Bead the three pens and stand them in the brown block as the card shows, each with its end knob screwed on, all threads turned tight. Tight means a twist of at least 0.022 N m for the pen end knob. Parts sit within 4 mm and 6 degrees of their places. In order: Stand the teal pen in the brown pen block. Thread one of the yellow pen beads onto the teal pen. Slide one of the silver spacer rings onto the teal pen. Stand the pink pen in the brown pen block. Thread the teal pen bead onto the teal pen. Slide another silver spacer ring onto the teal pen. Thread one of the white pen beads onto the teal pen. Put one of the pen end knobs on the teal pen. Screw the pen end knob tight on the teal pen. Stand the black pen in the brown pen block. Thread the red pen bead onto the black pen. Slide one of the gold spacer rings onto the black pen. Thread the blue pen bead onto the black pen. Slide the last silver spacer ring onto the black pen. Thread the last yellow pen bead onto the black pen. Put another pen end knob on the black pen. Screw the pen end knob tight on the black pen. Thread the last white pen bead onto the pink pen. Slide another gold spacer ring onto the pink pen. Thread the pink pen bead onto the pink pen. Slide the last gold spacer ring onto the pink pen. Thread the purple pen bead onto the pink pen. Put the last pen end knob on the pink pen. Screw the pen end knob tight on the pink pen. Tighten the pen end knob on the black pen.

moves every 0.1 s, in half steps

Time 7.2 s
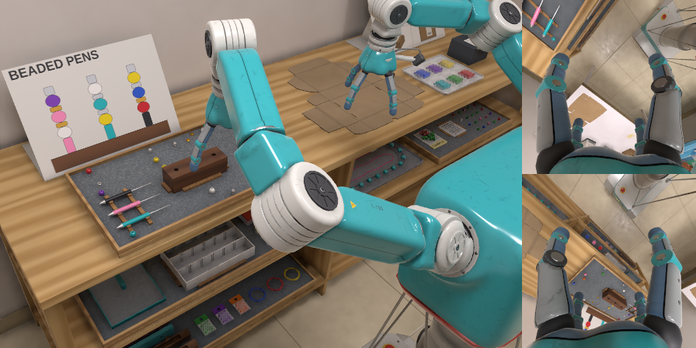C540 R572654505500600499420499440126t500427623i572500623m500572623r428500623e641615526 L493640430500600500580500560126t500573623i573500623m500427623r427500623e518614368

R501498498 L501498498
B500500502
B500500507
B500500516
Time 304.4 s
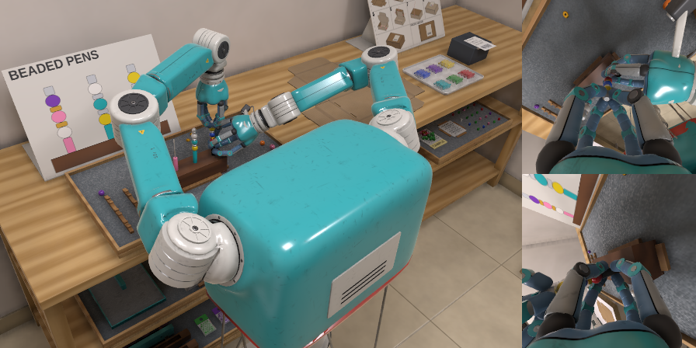C540 R479706521416553491544560433011t500489624i512500624m500514624r487500623e589660554 L478687521500600500583500556006t500509623i514500623m500490623r493500622e446644457

Rt501507496i489503494m503488494r508503495 L498496499502604501500
Rt501507496i489503494m503488494r508503495 L500496500503602500500
Ri489503495m503488494r508503496 L502496501503602500500
Rt501507497i489503495m503488494r508503496 L500496500502604501500
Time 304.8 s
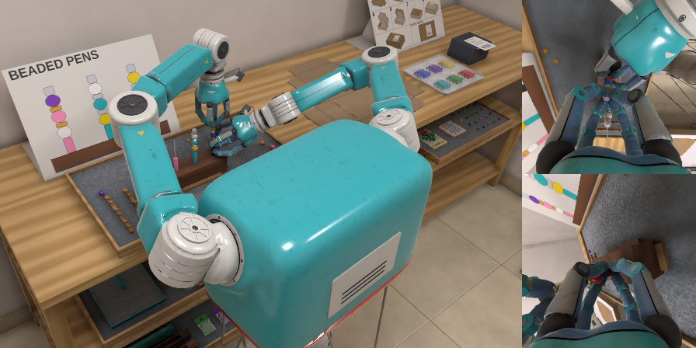C540 R479706521416553491544559433011t500489624i512500624m500514624r487500623e589660554 L478687521500600500598500482006t500509623i514500623m500490623r493500622e446645457

Rt501507497i489503495m503488494r508503497 L500496500502604501500
Rt501507496i489503494m503488494r507503496 L500496500502602501500
Rt501507496i489503494m503488494r507503496 L501496498500602500500
Rt501507496i489503494m503488494r507503496 L501496498500604500500
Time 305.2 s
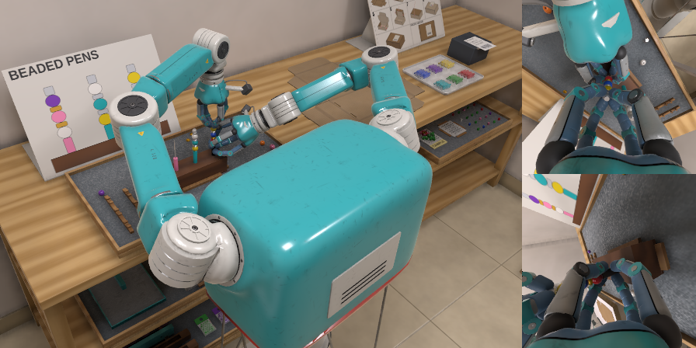C540 R479706521416553491544559433011t500489623i512500623m500514624r487500623e589660554 L478687521500600499557500418006t500509623i514500623m500490623r493500622e446645457

Rt501507497i489503495m503488494r507503497 L503496500503604500500
Rt501506497i489503495m503488494r507503497 L501496498503602500500
Rt501506497i489503495m503488494r507503497 L501496498502602501500
Rt501506497i489503495m503488494r508503496 L501496498500596500500
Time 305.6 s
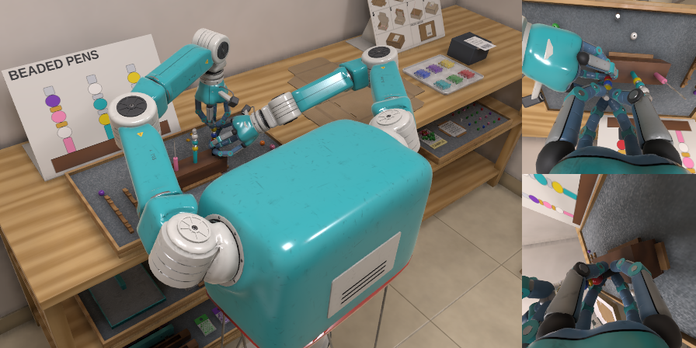C540 R480706521416553491544559433011t500490623i512500623m500514624r487500623e589660554 L478687521500600500484500401005t500509623i515500623m500491623r494500622e446645457

Rt501506497i490503495m503488494r508503496 L503496500500560500500
Rt501506497i490503495m503488494r508503496 L501496498500522500500i487501493m499512493r504500498
Rt501506497i490503495m503488494r508503496 Lt500491496i488501494m500510495
Rt501506497i490503495m503488494r508503496 L501498498500498500500i487501494
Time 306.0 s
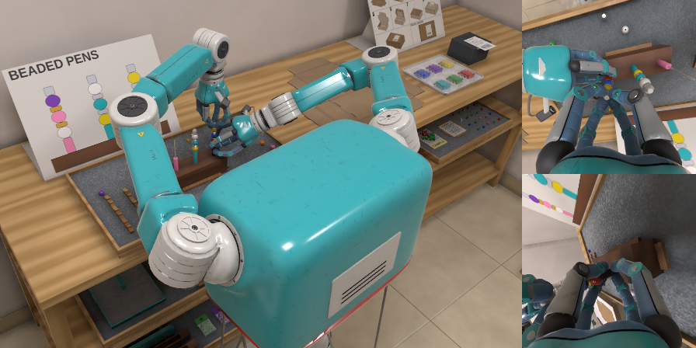C540 R480706521416553491544559433011t500490623i512500623m500514624r487500623e589660554 L478687521500600500467500406005t500510623i515500624m500492623r494500622e446646457

R501498498t501506497i490503496m503488494r508503496 Li487501494r504501498
Rt501506497i490503496m503488494r508503496 Li487501494m500511494r504501498
Rt501506497i490503496m503488494r508503496 Lt500491495i487502494r504501498
Rt501506497i490503495m503488494r508503496 Li487502494r504501498
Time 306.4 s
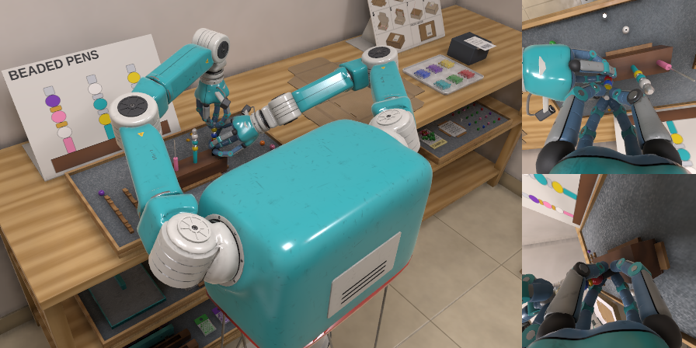C540 R480706521416553491544560433011t500490623i512500623m500514624r487500623e589660554 L478687521500600500468500405005t500509624i515500624m500491623r494500622e446646457

Rt500504498i494502497m502492497r505502498 Lt500489494i485502493m500513493r506501498
Rt500501500i499500500m500499500r501500500 Li485502492r506501497
Rt500499500i501500500m500501500r499500500 Li485502492r506501497
Rt500497500i503500500m500502500r497500500 Li485502492r506501497
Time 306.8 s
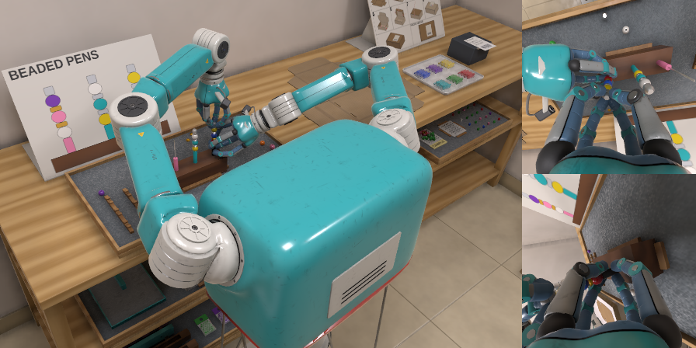C540 R480706521416553491544560433014t500488624i513500623m500515624r486500624e589660554 L478687521500600500468500405004t500509624i515500624m500492623r494500622e446646457

Rt500496499i504500500m500504499r496500499 Li485502492r506501497
Rt500492499i506500500m500506499r494500499 L501496498i485502492r505501497
Rt500491500i510500500m500508499r493500500 Li485502492r505501497
Ri507500500m500505500r495500501 Li485502492r505501497
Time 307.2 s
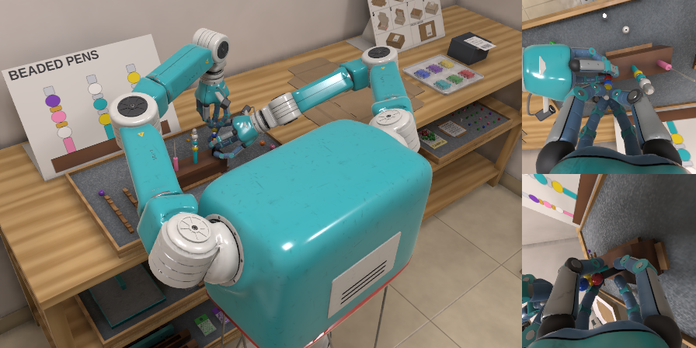C540 R480706521416553491544560433028t500480623i520500623m500521623r480500623e589660554 L478687521500600500467500405004t500509623i515500624m500491623r494500622e446646457

Rt500497500i504500500m500502500 Li485502492m501513493r505501497
Rr499500500 Lt500489493i485502492r505501497
R503494500 Li484503492r505501497
R510490500 L501498498i484503492m501513493
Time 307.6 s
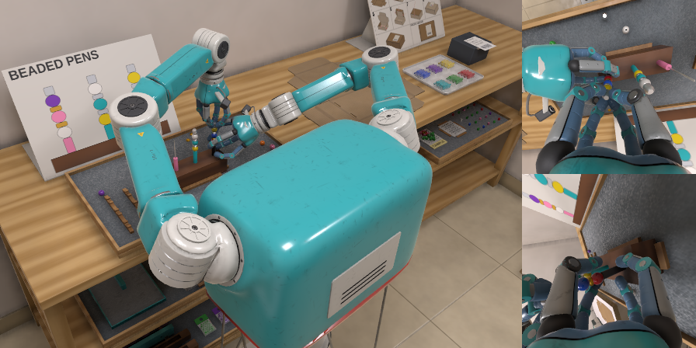C540 R480706521416553491544560433030t500479623i522500623m500522623r478500623e590660554 L478687521500600500467500405004t500509623i515500624m500491623r494500622e446646457

R520486500 Lt500489494i484503492m501513492r505501497
R529480502 L501500498i484503492m501513492r505501497
R529478502 Li484503491m501513492
R517486500 Li484503492m501513493r505501498
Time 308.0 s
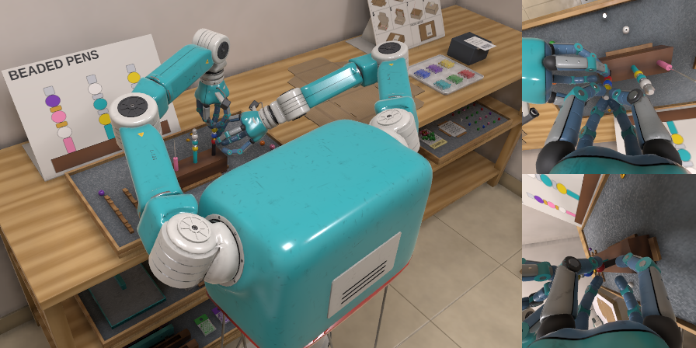C540 R485703521416553491544560433030t500479623i522500623m500522623r478500623e595656553 L478687521500600500467500405004t500509623i515500624m500491623r494500622e446646457

Li484503492m501513493
R501498498 Li484503492m501513493
Li484503492m501513493
R508492499t500501500i499500500m500499500r501500500 Lt500493497i490502496m501508496r503500499
R524480501t500504499i493500498m500494498r506500498 Lt500499499i498500499m500501499r501500499
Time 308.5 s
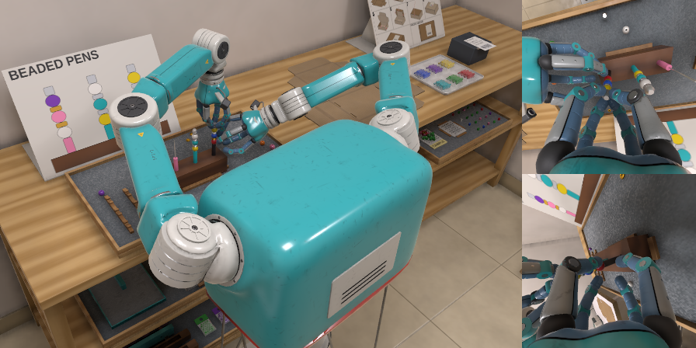C540 R486702521416553491544560433030t500479623i522500623m500522623r478500623e596655553 L478687521500600500467500405005t500509623i515500624m500491623r494500622e446646457

R536468505500502497500t500501500i499500500m500499500r501500500 Lt500501500i501500500m500499500r499500500
R540464513497506490500t500503499i495500498m500495498r505500498 Lt500503500i502500500m500498500r497500500
R532468521495510484500t500500501i500500501m500500501r499500501 Lt500503500i503500500m500496500r496500500
R517478528495516476500t500502499i497500499m500498499r502500499 L501496498t500507499i506500499m500493499r491500500
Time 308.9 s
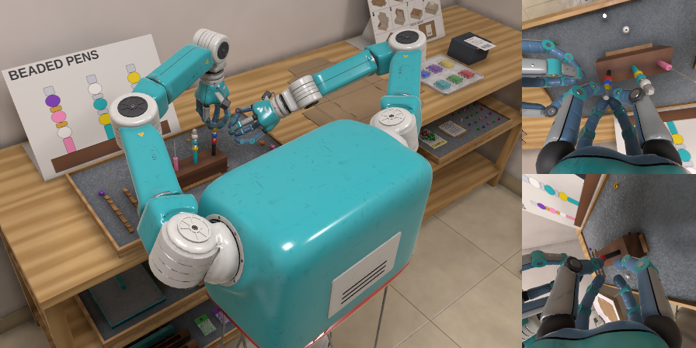C540 R493696523418557493545556431024t500481623i518500622m500518622r482500622e603645550 L478687521500600500467500405009t500511624i517500624m500489623r492500622e446646457

R507484530493518472500t500505498i493500498m500493498r506500498 L501494498t500507500i506500499m500492500r490500501
R503488530493518470500t500500501i501500501m500501501r500500501 L501488498i502500499
R503490530493518470500t500499501m500502501 L502474494i498500500
R503490532493518470500 L500452483500496500500t500501500
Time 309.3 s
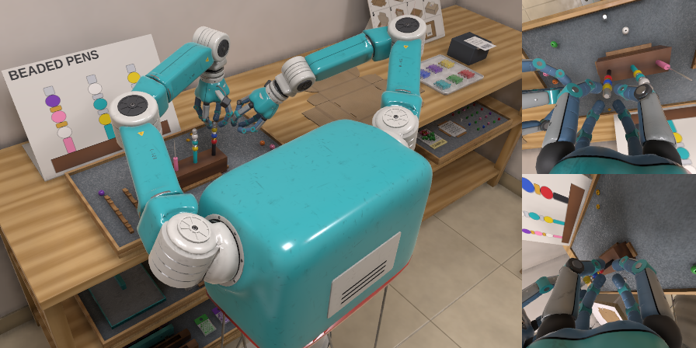C540 R495694530431573500546543422019t500483622i515500622m500516622r484500622e599636549 L478686521500600500467500405023t500518623i522500623m500482623r483500623e446644457

R503490532494518471500 L501448463500492500500
R503490530494520471500t500499500i501500500 L501474436500488500500r499500500
R503492530493520470500 L500510420500484500500
R501492531493518470500 L501548428500482500500
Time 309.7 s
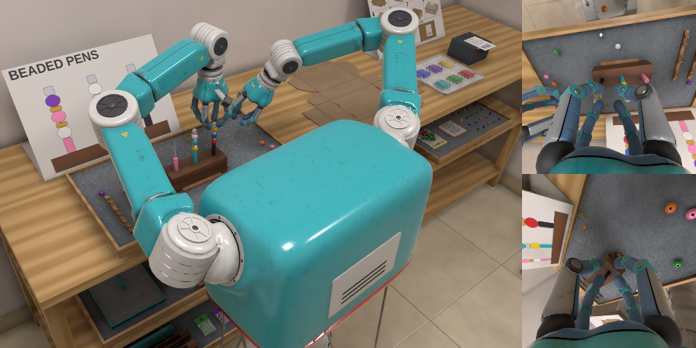C540 R496693538452588504541527413024t500481623i519500623m500519623r482500623e592632549 L478680508500600501476500403025t500519623i519500623m500481623r482500623e436642451

R503494532494518471500 L501574446498482499500
R503494532493518472500 L502588461498482499500
R503494532493518472500 L502592471498482499500
R503496532494520471500 L503594480500484500500
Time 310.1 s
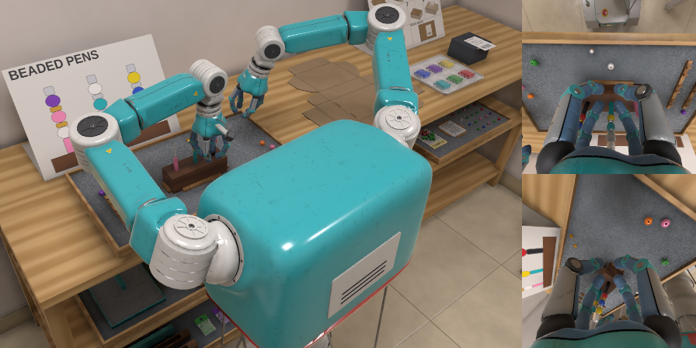C540 R497692546473596504533513407024t500481623i519500623m500519623r482500623e584630549 L478699499500600500490500401025t500519623i519500623m500481623r481500623e428653447

R503500532494520471500e449490494 L501586488500486500500
R503502530494518471500 L500566493500488500500
R502502524494514475500 L501546496500492500500
R502504517496510482500 L504528498500494500500
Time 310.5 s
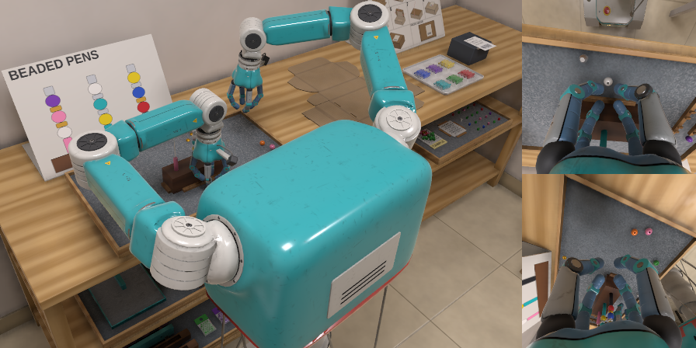C540 R498693552494600501522502403024t500481623i519500623m500519623r482500623e573629548 L478714498500600500499500400025t500519623i519500623m500481623r481500623e427662446

R503504510498508489500 L503514500
R500502503499504494500 L501504498
R501502498500502497500
hold
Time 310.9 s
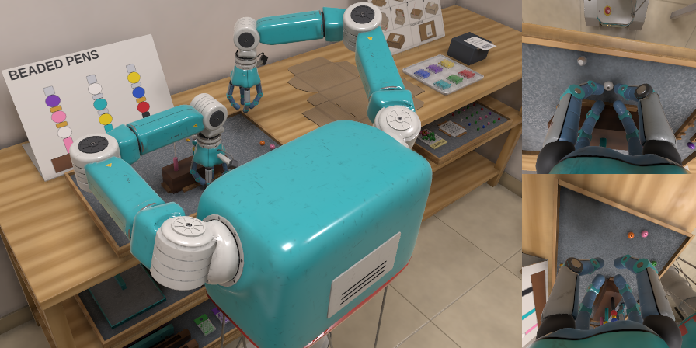C540 R498694554500600500519500402024t500481623i519500623m500519623r482500623e570630548 L478717498500600500500500400025t500519623i519500623m500481623r481500623e427663446

hold
hold
Rt500499501i502500501m500501501r497500501
Rt500489504i516500503m500512504r488500503
Rt500472505i543500503m500528505r453500502
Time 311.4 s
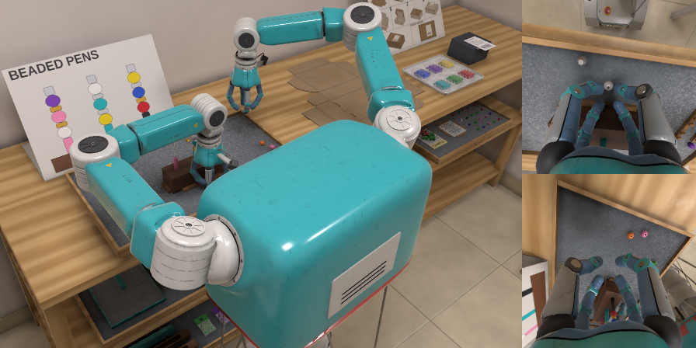C540 R498694554500600500518500402029t500479624i521500624m500521624r479500624e570630548 L478717498500600500500500400025t500519623i519500623m500481623r481500623e427663446

Rt500459502i563500493m500539503r434500491
Rt500461498i557500488m500539499r441500487
Rt500474496i542500482m500530496
Rt500485496m500519495r484500491
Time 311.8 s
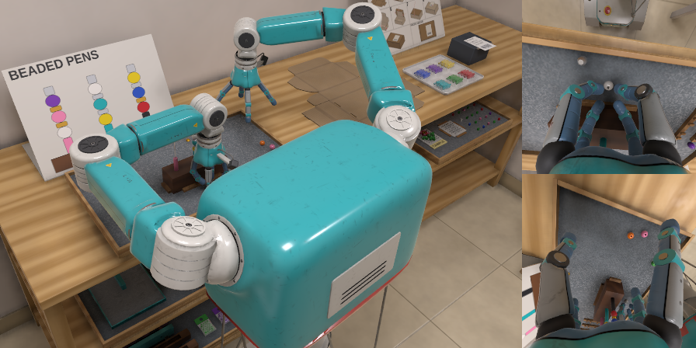C540 R498694554500600500518500402119t500433625i588500615m500565626r414500616e570630548 L478717498500600500500500400025t500519623i519500623m500481623r481500623e427663446

Ri510500492r490500493
Rt500495498m500505498r492500494
Rt500499499i503500497m500501499r494500495
Rt500513500m500491500 L504510498
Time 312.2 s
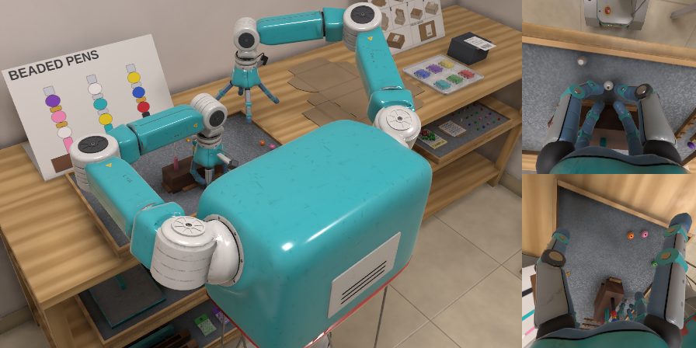C540 R498694554500600500518500402126t500428623i592500612m500571623r405500610e570630548 L478717498500600500500500400025t500519623i519500623m500481623r481500623e427663446

Rt500513500m500489500 L508526493
Rt500512500m500489500 L508528493
Rt500507499m500490499 L502520497
Rm500490499 L501510498
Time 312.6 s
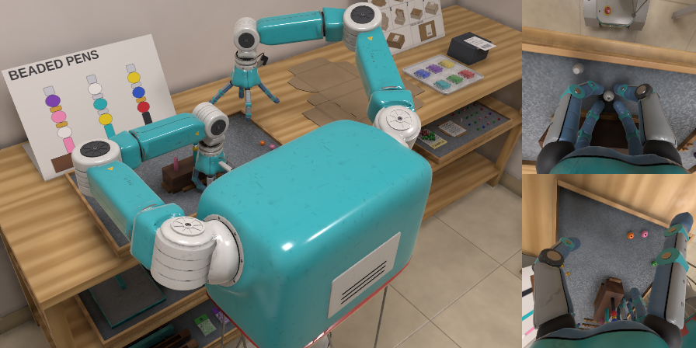C540 R498694554500600500518500402100t500444623i593500612m500557624r404500609e570630548 L479723497500600500500500400025t500519623i519500623m500481623r481500623e427666446

Rt500504500m500490500 L501502498
Rt500505500m500488500
Rt500507500m500488498
Rt500508500m500488496
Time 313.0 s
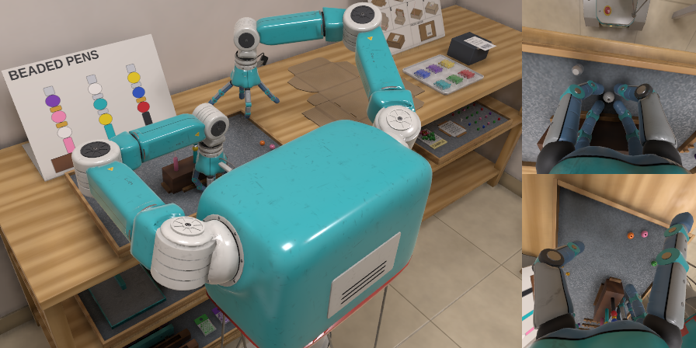C540 R498694554500600500518500402081t500450623i593500611m500544622r404500609e570630548 L479723497500600500500500400025t500519623i519500623m500481623r481500623e427667446

Rt500508500m500488491
Rt500507499m500487490
Rt500507497m500489492
Rt500508494m500489496
